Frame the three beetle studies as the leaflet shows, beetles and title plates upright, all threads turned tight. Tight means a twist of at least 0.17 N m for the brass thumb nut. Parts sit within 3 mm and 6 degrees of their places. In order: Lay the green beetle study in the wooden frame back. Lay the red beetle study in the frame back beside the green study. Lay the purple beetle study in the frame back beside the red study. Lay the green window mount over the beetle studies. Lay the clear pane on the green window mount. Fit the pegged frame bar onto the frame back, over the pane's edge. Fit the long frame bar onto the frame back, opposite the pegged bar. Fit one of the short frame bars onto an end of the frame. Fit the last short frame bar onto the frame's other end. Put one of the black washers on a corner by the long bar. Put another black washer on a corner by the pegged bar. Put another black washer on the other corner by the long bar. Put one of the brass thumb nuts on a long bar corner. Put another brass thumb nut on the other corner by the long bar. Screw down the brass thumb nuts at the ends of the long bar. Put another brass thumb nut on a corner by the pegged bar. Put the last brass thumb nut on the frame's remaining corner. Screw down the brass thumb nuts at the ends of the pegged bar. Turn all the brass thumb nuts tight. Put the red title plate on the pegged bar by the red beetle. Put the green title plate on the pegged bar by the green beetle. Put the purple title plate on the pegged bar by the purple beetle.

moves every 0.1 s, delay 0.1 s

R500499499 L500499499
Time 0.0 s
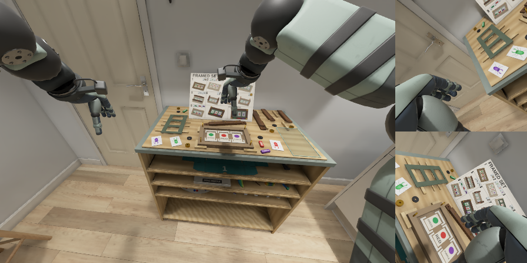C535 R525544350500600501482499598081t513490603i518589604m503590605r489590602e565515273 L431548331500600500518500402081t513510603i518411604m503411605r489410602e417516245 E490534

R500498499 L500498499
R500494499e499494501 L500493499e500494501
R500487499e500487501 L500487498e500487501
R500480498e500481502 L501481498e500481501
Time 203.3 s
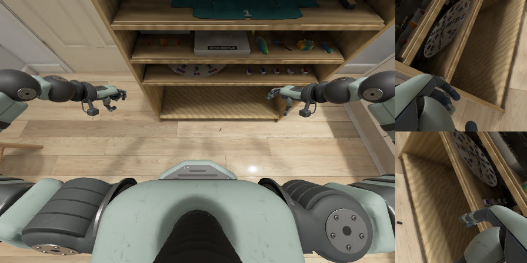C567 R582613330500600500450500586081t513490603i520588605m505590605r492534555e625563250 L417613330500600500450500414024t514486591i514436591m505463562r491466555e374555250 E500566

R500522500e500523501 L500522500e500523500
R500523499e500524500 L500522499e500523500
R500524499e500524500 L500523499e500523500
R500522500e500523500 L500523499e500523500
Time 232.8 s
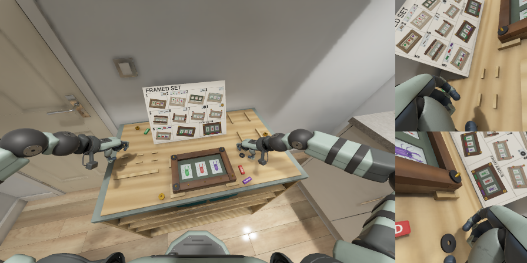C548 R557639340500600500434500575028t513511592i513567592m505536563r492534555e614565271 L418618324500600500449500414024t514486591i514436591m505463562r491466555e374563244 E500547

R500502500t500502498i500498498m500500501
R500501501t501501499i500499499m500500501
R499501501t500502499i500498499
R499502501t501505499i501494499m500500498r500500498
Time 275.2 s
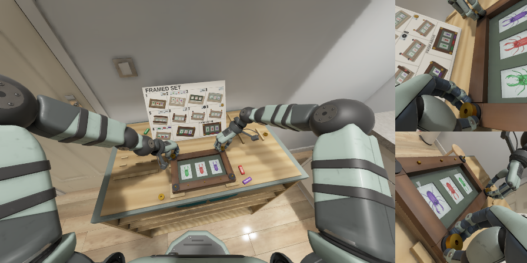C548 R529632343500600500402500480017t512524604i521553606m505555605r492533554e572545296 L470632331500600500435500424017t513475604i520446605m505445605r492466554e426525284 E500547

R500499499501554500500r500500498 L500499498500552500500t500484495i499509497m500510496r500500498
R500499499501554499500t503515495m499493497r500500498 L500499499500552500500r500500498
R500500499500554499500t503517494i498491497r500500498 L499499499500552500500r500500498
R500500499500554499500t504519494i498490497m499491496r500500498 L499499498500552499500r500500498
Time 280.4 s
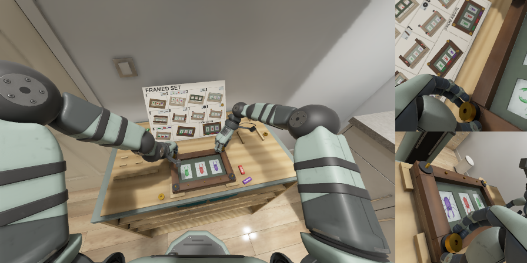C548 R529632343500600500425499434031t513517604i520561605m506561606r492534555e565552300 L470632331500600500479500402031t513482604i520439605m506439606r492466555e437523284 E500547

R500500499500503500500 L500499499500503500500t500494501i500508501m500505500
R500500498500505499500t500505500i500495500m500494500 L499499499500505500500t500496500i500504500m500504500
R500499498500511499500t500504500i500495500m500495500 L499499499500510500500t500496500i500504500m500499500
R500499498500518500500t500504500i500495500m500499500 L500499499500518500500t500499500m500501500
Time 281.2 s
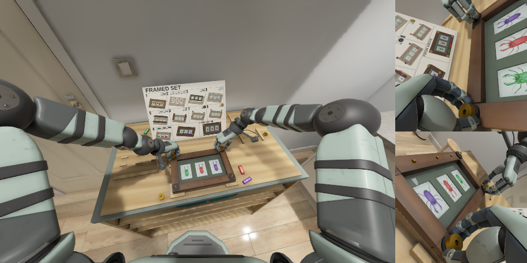C548 R529632343500600500401500486018t512524604i520554605m505555605r492534554e574545295 L470632331500600500430500428017t514475604i520446605m505444605r492466554e424527284 E500547

R499499499500554499500t502513496i499494499m500491497 L499499500500552499500t500487496i499508498m500507498r500500498
R499499499501554500500t502515495i499494498r500500498e512486486 L499499500500552500500t500484494m500507497r500500498
R500499499501554500500t502517494i499493498m500490496r500500498 L499499499500552500500t500482494i498509497m500508497r500500498
R500499499500553499500t503519494i499492498m499489496r500500498 L500499499500551500500t500483494r500500498
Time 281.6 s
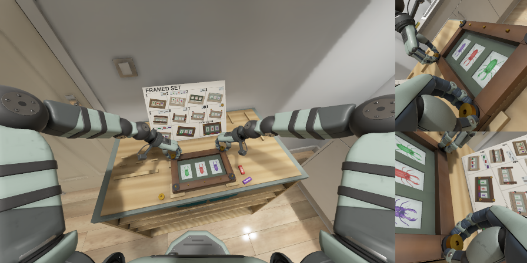C548 R529632343500600500415500552017t512524604i520553605m505554605r492534552e582537288 L470632331500600500401500486016t514475604i520447605m505445605r492466552e421533288 E500547

R499499499500552499500r500500498 L500499500500550499500r500500498
R499499499500552499500m499488495r500500498 L500499500500549499500r500499498
R500499499500552499500i498492497r500500498e449493511 L501499500500549500500
R500499499500552499500 L501499500500549501500
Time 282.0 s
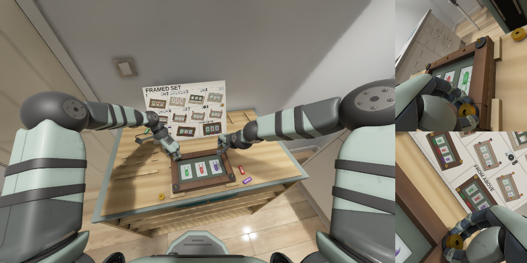C548 R529632343500600499483501599016t513525604i521553605m505555606r492534549e572531288 L469632331501600500422501562016t514474604i520447605m505445605r492466549e431540295 E500547

R499499499501553499500 L501499499500549500500t499484494r500499498
R499499499501554499500r500501499 L501499499500550500500
R499499499501554500500t502516495i499493498m500490496 L501499498500551500500
R499498499500553500500t502518493i499492497m500489495 L502499498500550500500
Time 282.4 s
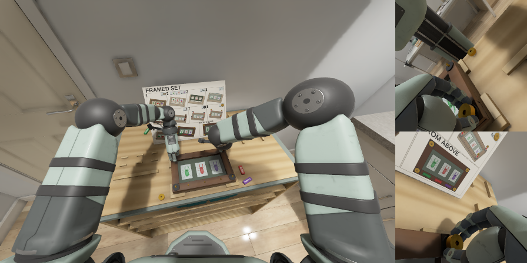C548 R529632342500600500555500583016t513525604i520553605m505554606r492535548e549533292 L470632332501600500483500599016t513474604i519447605m505445605r492465547e448547300 E500547

R499498498500538500500r500501499 L502499498500534500500
R499499498500517500500 L502499498500514500500
Rt502516495i498493498m500489496
Rt502517495
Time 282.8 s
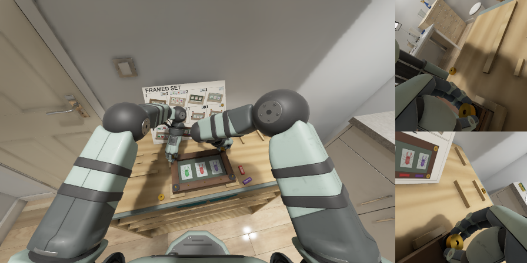C548 R529632342500600500585500552016t512525604i520553605m505555606r492536547e538539294 L470632332500600499523501597016t513474604i520447605m505445605r492464547e460549299 E500547

Rt502518494i498492498m499488495
hold
Ri499491497
hold
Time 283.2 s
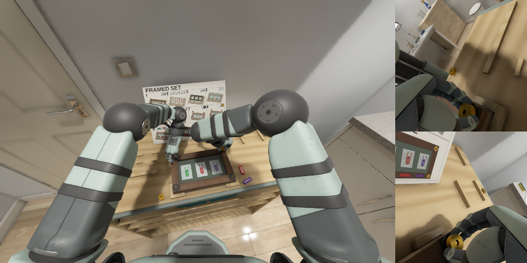C548 R529632342500600500585500553017t512525604i520554605m505555606r492536547e538539294 L470632332500600499524501597016t513474604i520447605m505445605r492464547e461549299 E500547

hold
R500499498500499500500t502515496i498492498m500489496 Lt499486495i499508497m500507497r500499500
R500499498500497500500t501506498i499497499m500495498 L501499498501496500500t499494498i500503499m500503499
R500499498500491501500t500499500i500501500m500501500 L501499498501489500500t500501500i500499500m500499500r500501500
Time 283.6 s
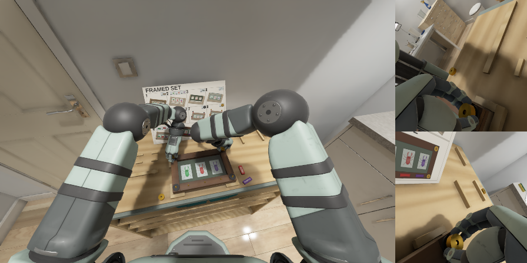C548 R529632342501600500585499553017t512525604i520554605m504555606r492536547e538539294 L470632332500600499523501597016t513474604i520447605m505445605r492464547e461549299 E500547

R500499498499482501500 L501499497500481500500r500501500
R500499499499467500500m500501500 L501499497500468500500t500501500
R500500499500454500500t499499500i500500499m500501500e537485495 L500500498500456500500i500499500m500499500
R501499498500448501500t499498500i500502500m500502500 L500499498500450500500t500501500i500498500m500498500
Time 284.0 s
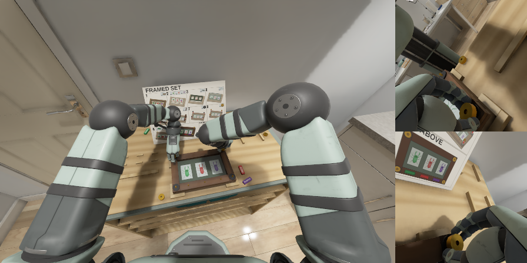C548 R529632343501600499561500579021t513523604i520556605m504556606r492536547e543535293 L470632332500600500488500599021t513477604i520446605m505443605r492465547e454548300 E500547

R501499498500447501500t499494500i500506500m500506500r500499502 L500499498500450501500t501505500i500493500m500494500r500500502
R501499499500448501500t500495500m501505499r500499504 L501499498500451501500t501506500i499493500m500495500r500501504
R501500499500449501500m501503499r500499505 L501499498501451500500i500495500m500498500r500501506e461485487
R501499500500448501500i500501500r500499505 L500499499501451500500t500502500i500499500r500501505
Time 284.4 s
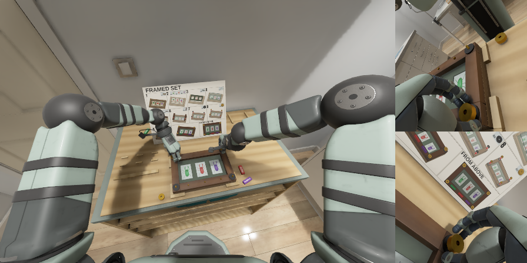C548 R529632343500600500490500599030t512519604i520561605m505562606r492535549e564530290 L470632331500600500425500566031t513482604i520439605m505438605r492465549e437543298 E500547

R501500499500446501500r500499504 L499499499500450500500m500501500r500501505
R500500500500446501500r500499503 L500499499500450500500r500500503
R500500500500446501500r500500502 L500499499501450500500r500500502
R500499500501446501500 L500500499501450501500
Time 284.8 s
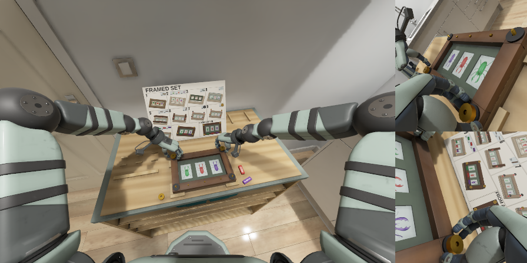C548 R529632343500600500424500565031t512518604i520561605m505562605r492534554e581535287 L470632331500600500400500500032t513483604i520439605m505439605r492466555e423536290 E500547

R501499500501446501500r500500501 L500500499501449501500
R501499499500446500500 L500499500501449500500
R500500499500446500500 L500499500501450500500t499500500
R500499499500448500500 L500499500501452500500
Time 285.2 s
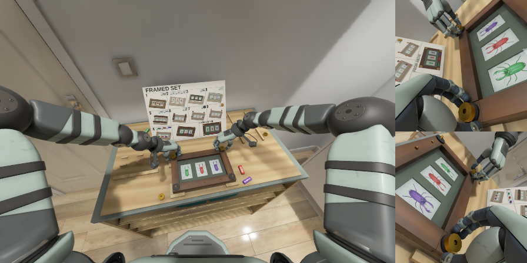C548 R529632343500600500400500492031t512518604i520561605m505562605r492534555e578542293 L470632331500600500426500433032t513483604i520439605m505439605r492466555e420530284 E500547

R500499498500451500500 L501499500501453500500e536490505
R500499498499466500500 L501498500501467500500
R500500498499485500500 L501498500501485500500
hold
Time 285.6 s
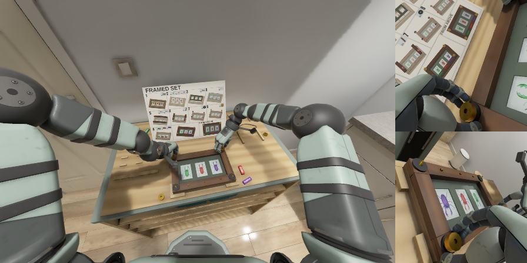C548 R529632343500600500422500438031t512518604i520561605m505562605r492534555e566550300 L470632331500600501472500404032t512483604i520439605m505439605r492466555e432525285 E500547

hold
hold
L500500499
Rt500502500i500498500m500498500 Lt500498500i500502500m500503500
Rt500504500i500495500m500494500 Lt500495500i500505500m500505500
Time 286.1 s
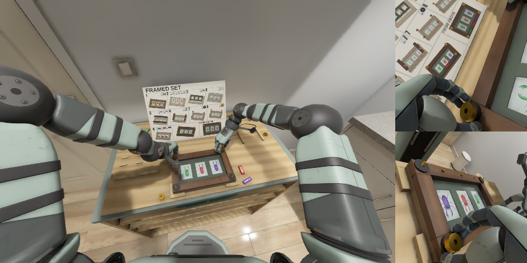C548 R529632343500600500422500438031t512518604i520561605m505562605r492534555e566551300 L470632331500600501473501404032t512483604i520439605m505439605r492466555e433525285 E500547

R501499498500502500500m500491500 L500500498500502500500t500491500m500505500
R501499498500503500500t500504500i500495500m500495500 L500499498500503500500t500496500i500505500m500505500
R500499498501506500500t500504500i500495500m500495500 L500499499500506500500t500497500i500505500m500505500
R500499499501512500500i500495500m500500499 L500499499500512500500t500501500i500501500m500501500
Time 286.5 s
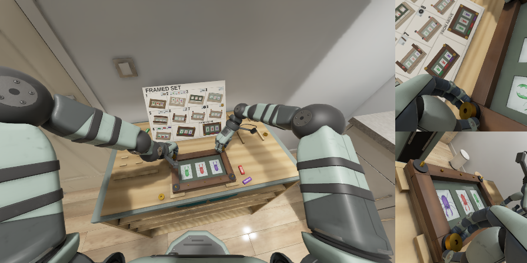C548 R529632343500600500420500440021t512522604i520556605m505555605r492534555e566551300 L470632331500600501470501405021t512477604i520444605m505444606r492466555e432525285 E500547

R500499499500521500500t501504499i499498499m500497499 L500500498499520500500t501492498i500503499m500504498r500500499
R500499499500535500500t502511497i499496498m500494497r500500498 L500500498499533500500t501484495i499506498m500506497r500500497
R500499499500546500500t502513496i498495498m500492497e529483483 L500500498499544499500t502481494i499509497m500509496
R500499498500551499500i499494498m499492497r500500497 L500499498500549499500t501485496i499508498m500508497
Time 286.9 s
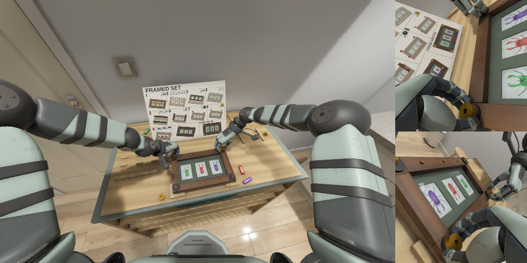C548 R529632343500600500406500467019t513523604i520554605m505555605r492534555e572546296 L470632331499600500445499417019t513476604i520445605m505445605r492466554e424527284 E500547

R499499498500551499500 L500499498500550499500t502484495i499509497m500509496r500500498
R499499498501552500500t501513497r500500498e518487485 L500499498500550500500r500500498
R500499498501552500500t502516496i499494499m500492498r500500498 L500499498500550500500r500500498
R500499498500552499500t503518494m500491497r500500498 L500499498500550500500t502482494i498510497m500509497r500500498
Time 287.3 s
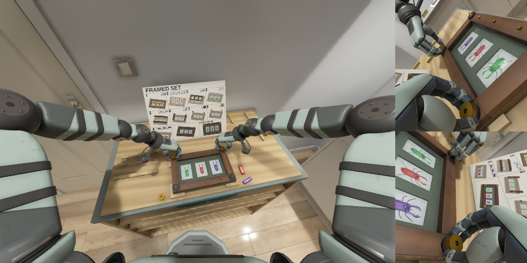C548 R529632342500600500413500548017t511523604i520553604m505554605r492534552e582539288 L470632331500600500402500482017t512475604i520446605m505446605r492466551e419533286 E500547

R499499499500552499500t503518494i499492498m500490496r500500498 L500499498500550499500
R499499499500552499500r500500498 L499499498499549499500r500499498
R499499499500552499500m500489495r500500498 L499499498499549500500
R499499499500552499500i498492497r500501498 L499499498500549500500
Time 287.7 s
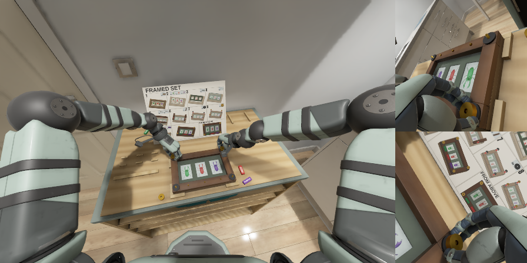C548 R529632342500600499469501595017t512525604i521553605m505554605r492534550e576533287 L470632332501600500414501551017t513475604i519446605m506446605r492466549e428539294 E500547

R498499499501552499500e442501512 L499499498500549500500i499510497r500499498
R498499499501552499500 L499499498500549500500
R499499499500553499500 L499499498500549500500
R499499499500553499500m500490496r500501499 L499499498500549500500
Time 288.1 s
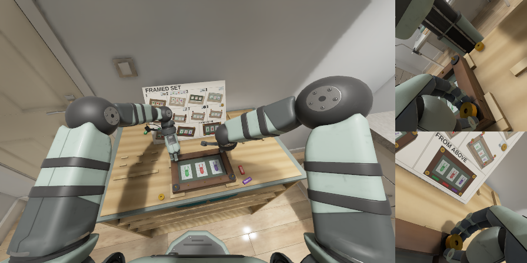C548 R529632342500600500533500594017t512524604i520553605m505554605r492535548e554532291 L470632332501600500461500592017t513475604i520446605m506446605r492465547e444545299 E500547

R498498499500547499500 L499499499500543501500
R498498498501528500500t502513496i499495498m500492497 L499499499500525501500
R499499498t502512497i499495499r499501499
hold
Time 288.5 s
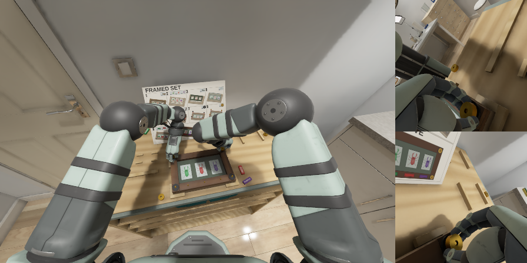C548 R529632342500600500582500557017t512524604i520553605m506554605r492536547e539538294 L470632332500600500518500598017t513475604i520446605m506446605r492464547e459548299 E500547

hold
R499498499499500500500t501508498i499496499m499495498 Lt501488496i499506498m499506498
Rt500502500i500499500m500499500 Lt500497500i500502500m500501500
Rt500499500i500501500m500501500r501500500 Lt500501500i500499500m500499500
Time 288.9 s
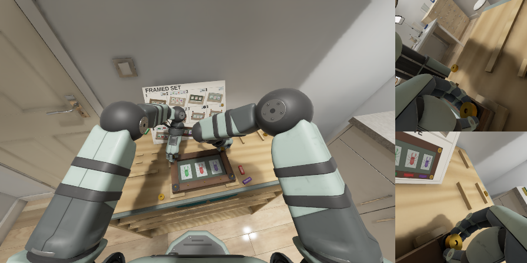C548 R529632343500600500582500557018t512524604i520554605m505555605r491536546e539538294 L470632332500600500518500598017t513475604i520445605m505446605r492464547e459548299 E500547

hold
Rt500499499i500501499m500501499 L500499498t500501500i500499500m500499500
R500498499 L500498498i500499500m500499500
R500492499t500496500i500504500m500503500 L500492498t500503500i500496500m500496500
R502487499501499500500t500494500i500507500m500507500r500498503 L499487499500499500500t500506500i500494500m500493500r500501503
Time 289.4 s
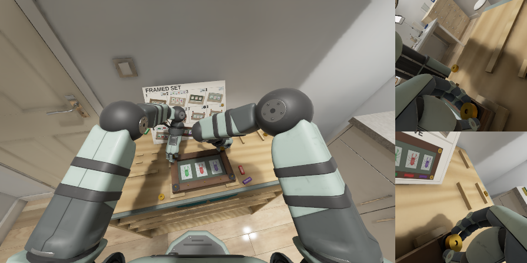C548 R529632343500600499582501557022t512522604i520556605m506557605r492536546e539538294 L470632332500600500518500598022t513478604i520443605m505444605r492464547e460548299 E500547

R510486502501495500500i500506500m500505500r500499504 L497484499500493500500i500495500r500501504
R522489508500490500500r500499504 L493485498500485500500m500497500r500501504
R538496517500482500500r500499505 L487488499500474500500r500501505
R551503523500476500500r500499505 L483493500500464500500r500501505
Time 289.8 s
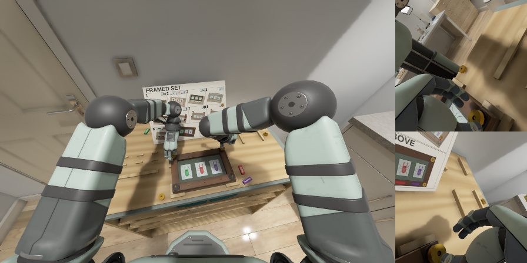C548 R533627345500600500578500563033t512517604i520562605m506562605r492535550e544534293 L469626332500600500507500600033t512483604i520438605m505438605r492465550e455544299 E500547

R557507525500473500500 L481495500500458500500
R558507525500472500500t501500501 L480495500500457500500
R558506525500472500500r500500501 L479494499500458500500
R558506525500472500500 L479494499500458500500
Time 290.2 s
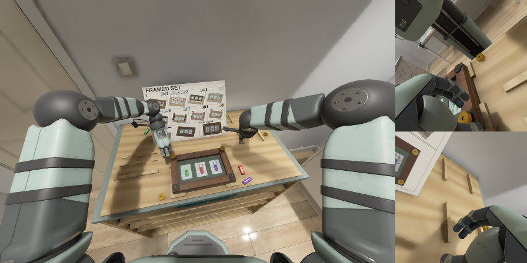C548 R558629357500600500546500589033t512516604i520562605m506562605r492534555e567533290 L460624332500600500446501584034t512484604i520438605m505438605r492466555e437540296 E500547

R558507525500472501500 L480495499501457500500e457489480
R557507526501472501500 L480495500501457501500e458489476
R555506525501473500500 L479495500500458501500e462490475
R550505523501475500500 L479495500500458500500e467491474
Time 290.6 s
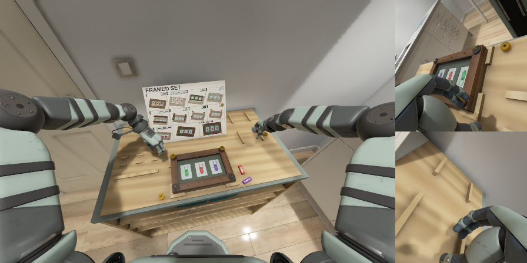C548 R583632368500600500508500600033t513517605i520562605m506562605r492534555e587540287 L451622333500600500407500536034t512484604i520438605m505438605r492466555e418534287 E500547

R539504518501480500500 L479495500500457500500
R527502511500486500500 L479495500501457500500
R513500505500492500500 L479495499501458500500
R504499501 L478495499500458500500
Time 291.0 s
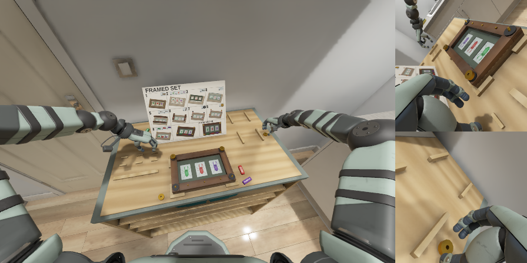C548 R597634375500600499483501599033t513517605i520562605m506562605r492534555e593552288 L443620333500600500402500482034t512484604i520438605m505438605r492466555e405530275 E500547

R499499499501500500500 L479495500500460501500
L481495500500463501500
L486496500501471501500
L491497500501480500500
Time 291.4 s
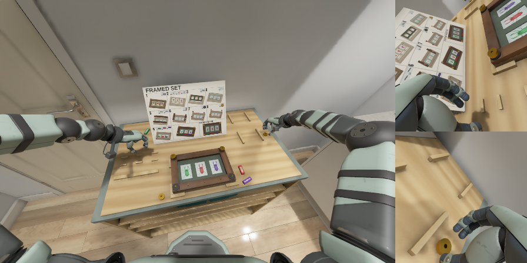C548 R598634375500600500481500598033t513517605i520562605m506562605r492534555e594553289 L434618333500600500432500427034t512484604i520438605m505438605r492466555e400526265 E500547

L495499500500489500500
hold
hold
hold
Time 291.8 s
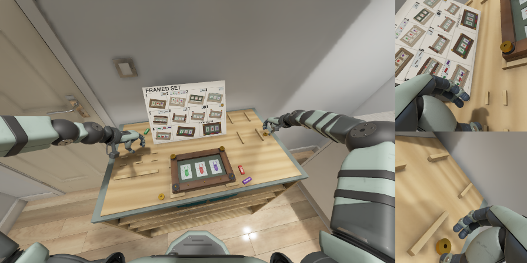C548 R598634375500600500481500598033t513517605i520562605m506562605r492534555e594553289 L433618334500600500443500418034t512484604i520438605m505438605r492466555e400525262 E500547

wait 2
L500499498
L500498498
hold
L500499499
hold
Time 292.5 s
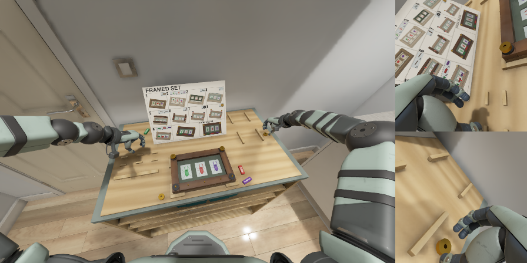C548 R598634375500600500481500598033t513517605i520562605m506562605r492534555e594553289 L433618333500600500442500418034t512484604i520438605m505438605r492466555e400524262 E500547

R500499499
R501504500t500499500i499501501m500501500
R502513503
R503519503
R502519501
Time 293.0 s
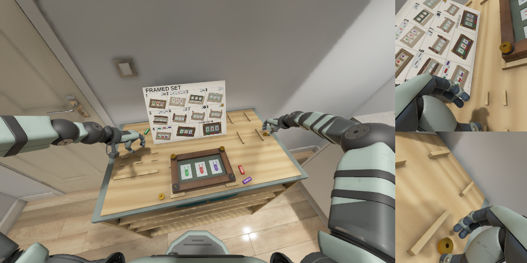C548 R599638377500600500481500598035t513516605i520563606m506563605r492534555e594556290 L433618333500600500442500418034t512484604i520438605m505438605r492466555e400525262 E500547

R500513500
hold
R500501498500500499500
Ri501501500
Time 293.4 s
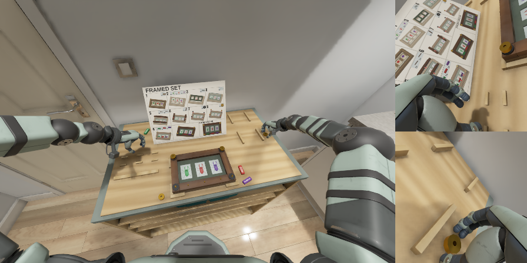C548 R599642377500600500481500598034t513516605i519563606m506563605r492534555e593560291 L433618333500600500442500418034t512484604i520438605m505438605r492466555e400525262 E500547

hold
R500500498500501500500t500505500i500495500m500496500
Rt500506500i500494500m500493500
Rt500506500m500493500
R500500498t500506500i500493500m500495500
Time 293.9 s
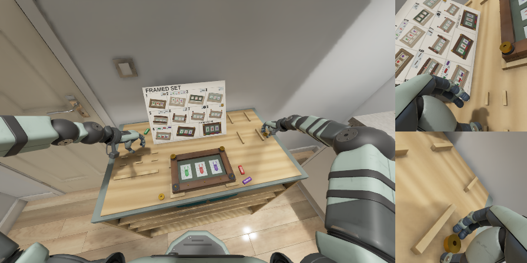C548 R599642377500600501482499598029t513519605i520561606m506560605r492534555e593560291 L433618333500600500442500418034t512484604i520438605m505438605r492466555e400525262 E500547

Rt500505500i500493500m500495500
Rt501510497i499493498m500496498
R500496498t502518494i499489497m499492497r500500498
R500490498t502522491i498489496m499490495
